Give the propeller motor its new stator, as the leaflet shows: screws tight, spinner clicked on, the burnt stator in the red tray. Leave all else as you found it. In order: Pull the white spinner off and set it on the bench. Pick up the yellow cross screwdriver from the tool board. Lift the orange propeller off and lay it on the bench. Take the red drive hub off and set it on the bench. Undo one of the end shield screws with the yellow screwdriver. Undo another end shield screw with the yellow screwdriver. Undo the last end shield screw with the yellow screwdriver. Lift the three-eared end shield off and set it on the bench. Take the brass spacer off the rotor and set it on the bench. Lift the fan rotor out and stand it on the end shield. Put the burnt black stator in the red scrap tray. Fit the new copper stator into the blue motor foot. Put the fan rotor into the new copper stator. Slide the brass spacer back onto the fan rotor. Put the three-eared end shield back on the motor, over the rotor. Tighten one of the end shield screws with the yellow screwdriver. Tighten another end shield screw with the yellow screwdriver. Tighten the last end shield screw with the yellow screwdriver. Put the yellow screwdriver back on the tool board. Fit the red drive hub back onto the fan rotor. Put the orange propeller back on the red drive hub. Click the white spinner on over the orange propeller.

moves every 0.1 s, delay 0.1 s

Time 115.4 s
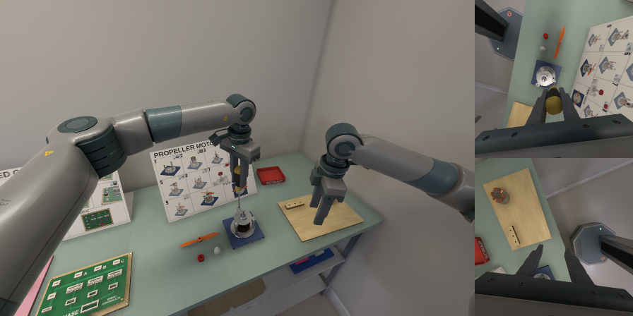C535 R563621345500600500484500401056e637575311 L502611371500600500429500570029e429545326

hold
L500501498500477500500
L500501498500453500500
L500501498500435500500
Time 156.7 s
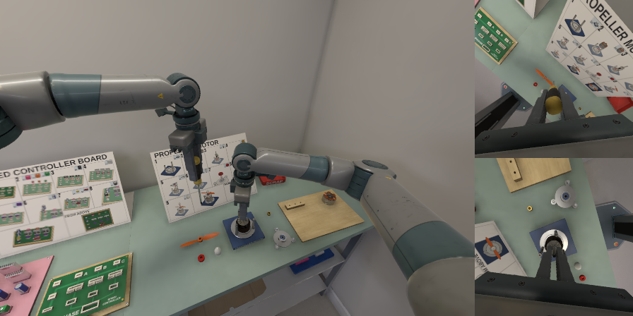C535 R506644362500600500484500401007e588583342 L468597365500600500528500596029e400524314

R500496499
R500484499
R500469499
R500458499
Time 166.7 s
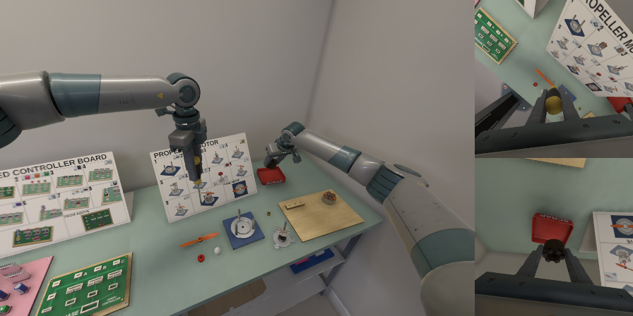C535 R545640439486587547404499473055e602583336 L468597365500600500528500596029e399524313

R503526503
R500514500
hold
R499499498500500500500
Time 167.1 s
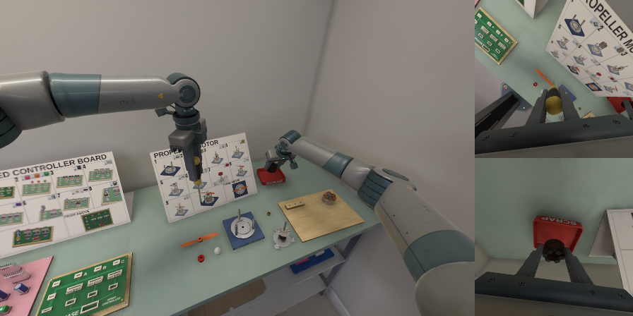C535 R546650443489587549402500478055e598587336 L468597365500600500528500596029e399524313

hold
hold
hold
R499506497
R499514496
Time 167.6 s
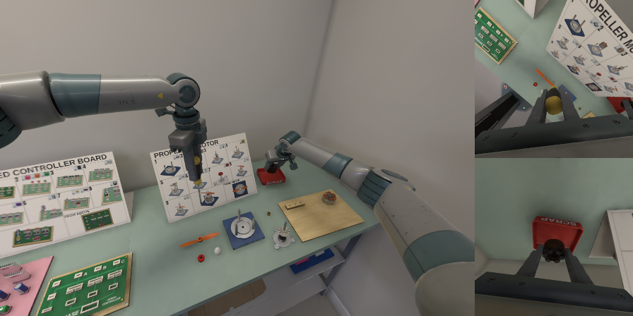C535 R546650443489587549402500478055e598587336 L468597365500600500528500596029e399524313

R498522496
R499523497
R499521498
R499516498
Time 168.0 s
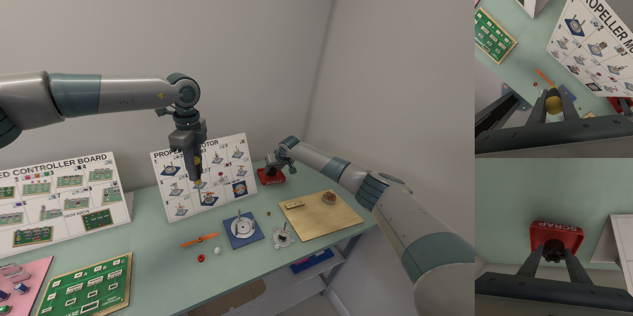C535 R546656442489587548402500478055e597590336 L468597365500600500528500596029e399524313

R499509498
hold
R499499498
hold
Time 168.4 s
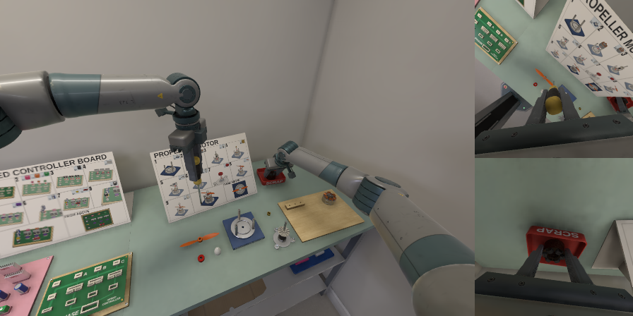C535 R546661442489587549402500478055e596593335 L468597365500600500528500596029e399524313

hold
R499498499500500500513
hold
hold
hold
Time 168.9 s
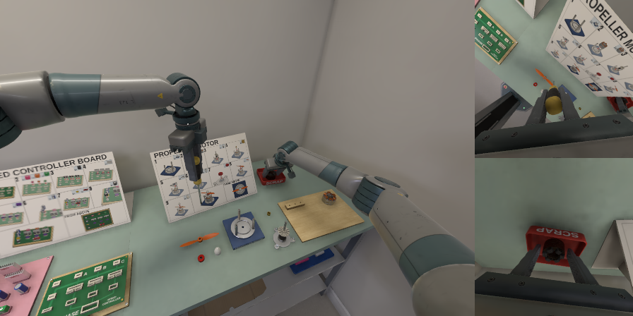C535 R546661442489587549402500478068e596593336 L468597365500600500528500596029e399524313

R500489498
R500471498
R506456494498500499500e509477504
R516452485494499498500
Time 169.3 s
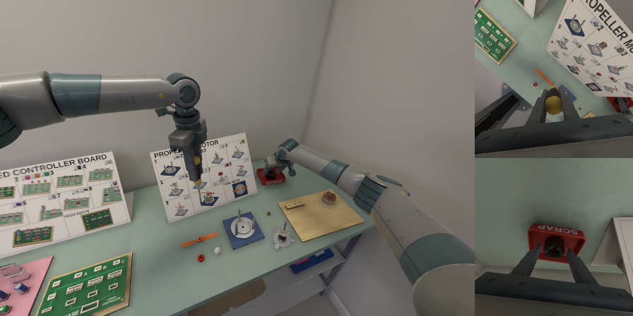C535 R546657442489587549402500478068e597592336 L468597365500600500528500596029e399524313

R532461475490498497500
R546476464487498496500
R556489457485498496500
R561496454485498496500
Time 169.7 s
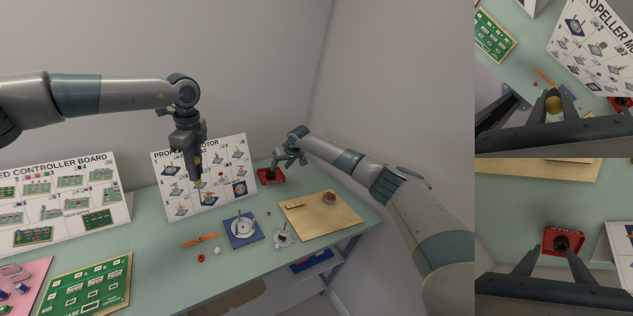C535 R557645435491591539403501477068e605584335 L468597365500600500528500596029e399524313

R564499453485498496500
R565500452485498496500
R564500451484498496509e533488479
R564500451484498496500
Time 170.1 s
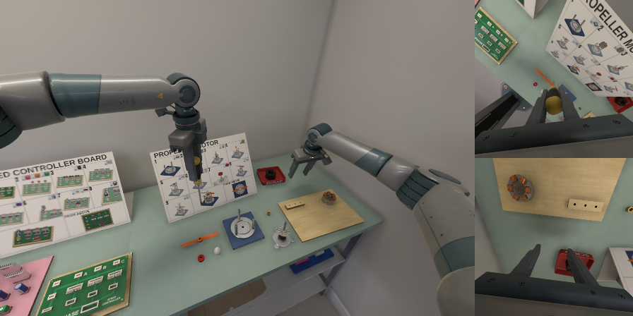C535 R576645420495597524403501474068e617580328 L468597365500600500528500596029e399524313

R564500451484498496500
R565501452485498496500
R558507457487498497500
R544515466490499497500
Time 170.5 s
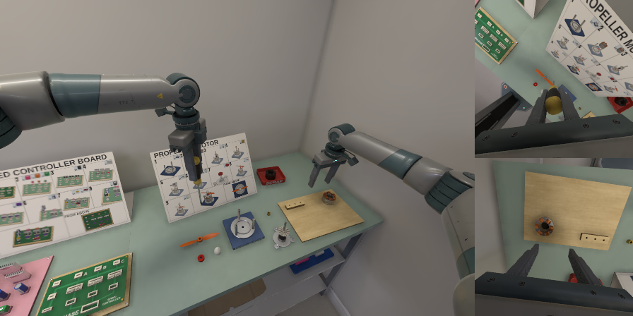C535 R597646405498600508404500472077e628577321 L467597365500600500528500596029e399524313

R528518477493499498500
R514513487
hold
hold
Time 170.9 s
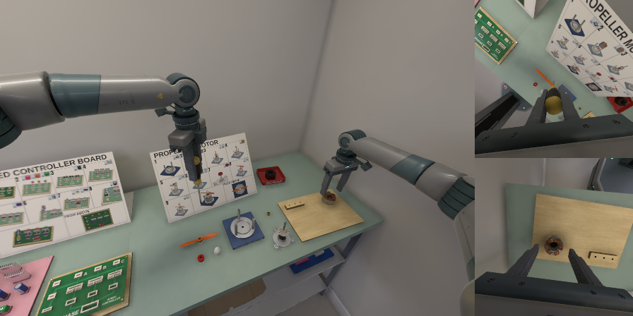C535 R606651398500600501404500471077e632577316 L467597365500600500528500596029e399524314

hold
hold
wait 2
R499514499
R499528499
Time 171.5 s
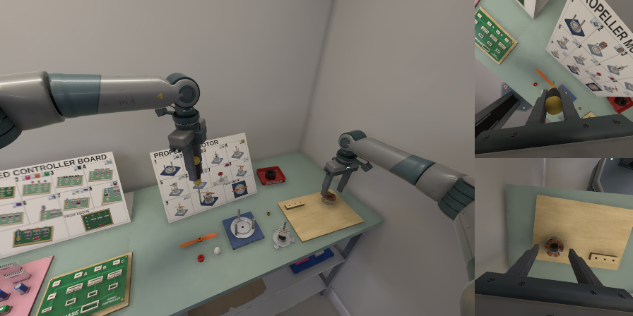C535 R606651398500600500404500471077e632577316 L467597365500600500528500596029e399524314

R499532498
R499524498
R500513498500500500500
hold
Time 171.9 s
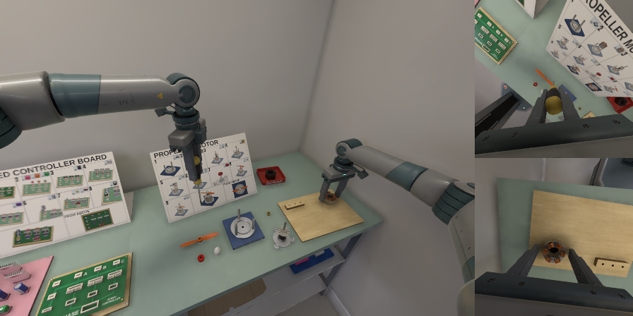C535 R606661398500600500404500471077e631581316 L467597365500600500528500596029e399524313

R499501499
R499499499500500500460
R499499499500500500460
R499499499500500500460
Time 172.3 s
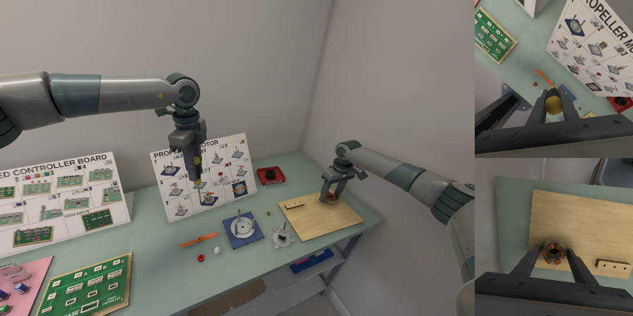C535 R607662398500600500404500471056e630582316 L467597365500600500528500596029e399524314

R499499499500500500490
R499495499500500499490
R499479499500499500490
R498459499e503483502
R494441497e505476502
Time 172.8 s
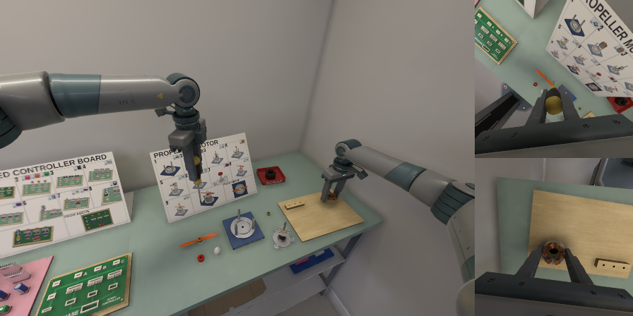C535 R606659398500600500404500470056e630581316 L467597365500600500528500596029e399524313

R487433494e504474503
R471442488500499500500
R454456482
R441474477
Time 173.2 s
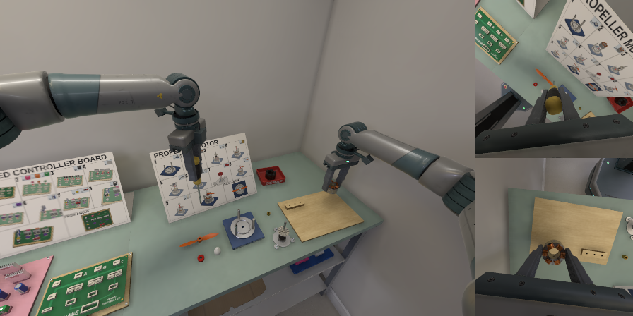C535 R601641396500600500405500470056e633574316 L467597365500600500528500596029e399524314

R434487474500499500500
R431494473500498500500
R429497472e480507517
R429498472e476506520
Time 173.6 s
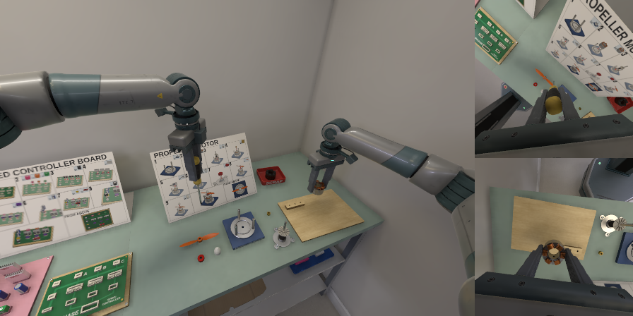C535 R581636389500600501405501468056e631574318 L467597365500600500528500596029e399524313

R429498472499499500500
R429498472
R429497473
R429497473500499501500
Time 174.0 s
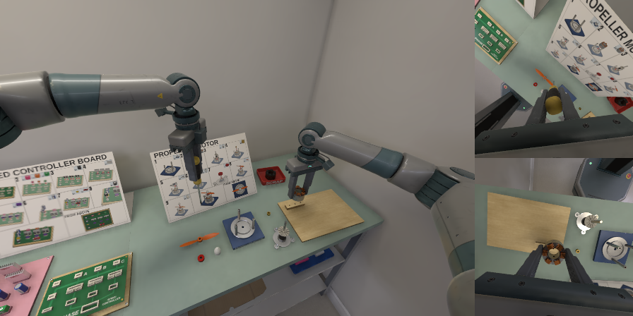C535 R558637381501600500405501467056e624576324 L467597365500600500528500596029e399524313

R429498473500498501500
R430498472
R430498472e452508525
R430498472e450507524
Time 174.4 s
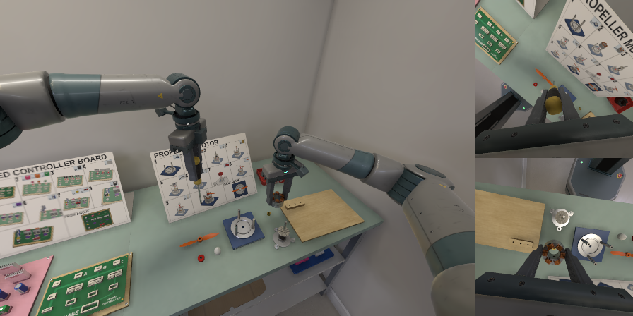C535 R536637373500600500406500466056e612580332 L468597365500600500528500596029e399524313

R431498473500499500500e447506523
R438499476
R447500479
R461502484500499501500
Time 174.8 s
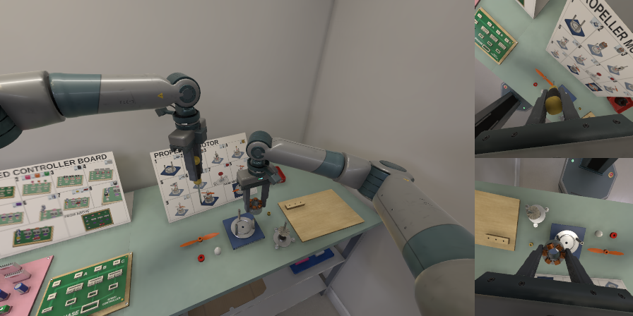C535 R515637365501600500406501465056e597582339 L468597365500600500528500596029e400524313

R474504488
R485507493
R492510496
R497508498
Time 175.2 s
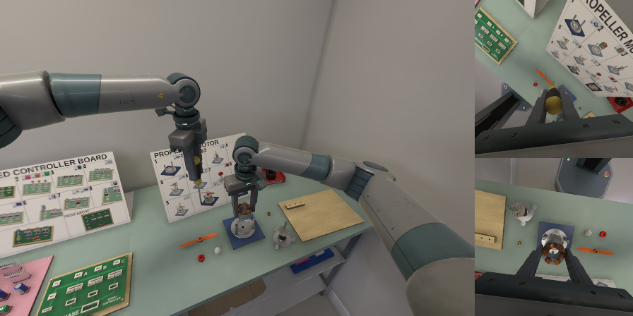C535 R507639362500600500406500465056e588584341 L468597365500600500528500596029e400524313

hold
hold
hold
hold
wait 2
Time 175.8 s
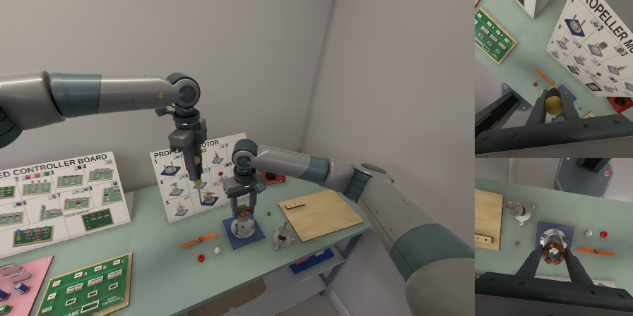C535 R506641362500600500406500465056e588585341 L468597365500600500528500596029e400524313

R500508498
R501519498
R501529498500500499500
R500532499
R500527498
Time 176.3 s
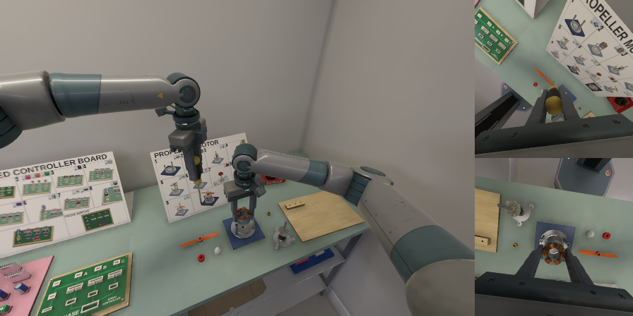C535 R506646362500600500406500465056e588588340 L468597365500600500528500596029e400524313

R500521498
R499514498
R500511499
R500509499
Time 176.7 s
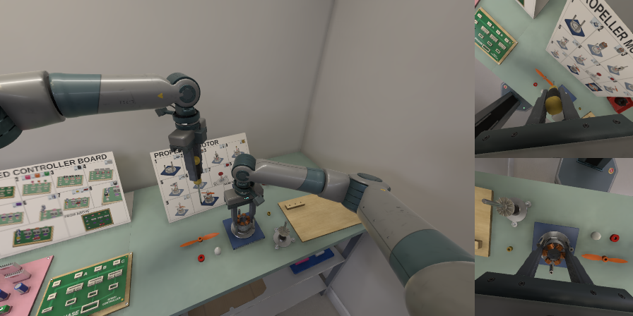C535 R506654361501600500406500465056e588592339 L468597365500600500528500596029e400524313

R500508499
hold
hold
hold
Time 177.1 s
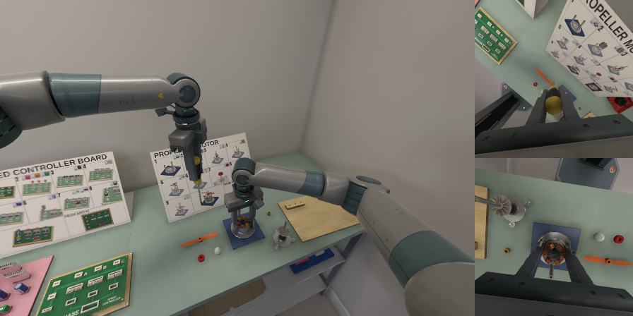C535 R506658361501600500406500465056e588594338 L468597365500600500528500596029e400524313

R500500499500500500515
hold
hold
hold
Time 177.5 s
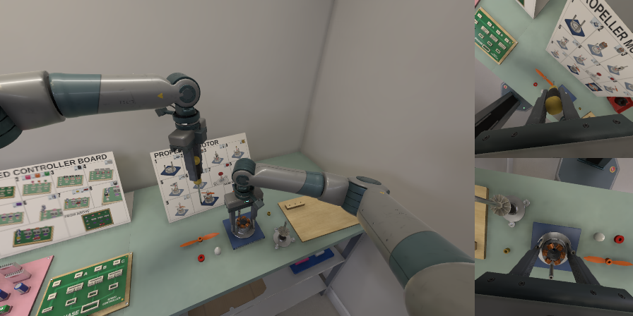C535 R506658362500600500406500465071e588594338 L468597365500600500528500596029e400524314

R499497498
R499482498
R499465499e499482507
R500451499e498473510
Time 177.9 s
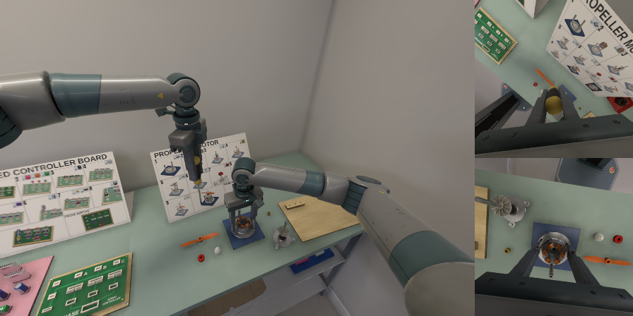C535 R506656361500600500406500465071e588594338 L468597365500600500528500596029e400524314

R501445499
R507443497
R516445495e515461506
R532457491e530463499
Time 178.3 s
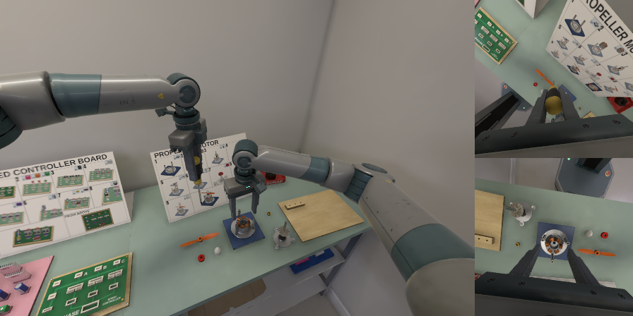C535 R507639361500600500406500465071e588585341 L468597365500600500528500596029e400524314

R547472487e544471490
R558486483
R563493482500500500460
R564498482
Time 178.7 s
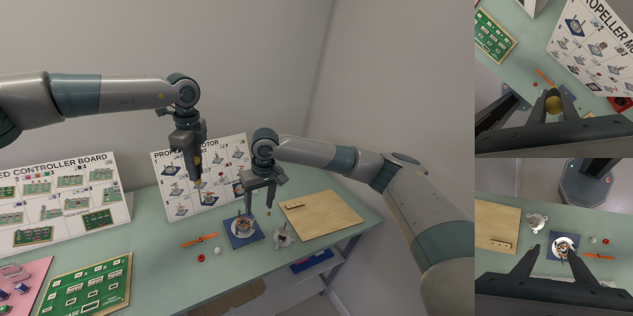C535 R522630358500600500406500465068e601575339 L468597365500600500528500596029e400524314

R560503483
R548511486
R533517489
R519515493
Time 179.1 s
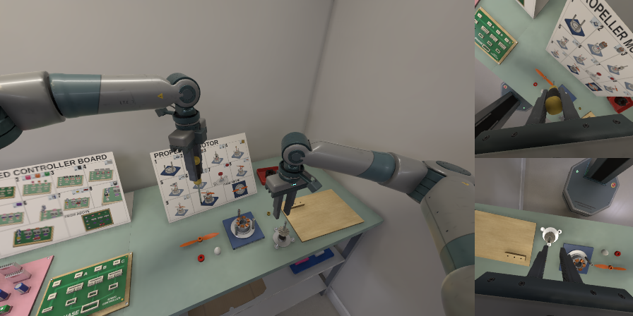C535 R540632353500600501406500465031e619574329 L468597365500600500528500596029e399524314

hold
R502503498
hold
hold
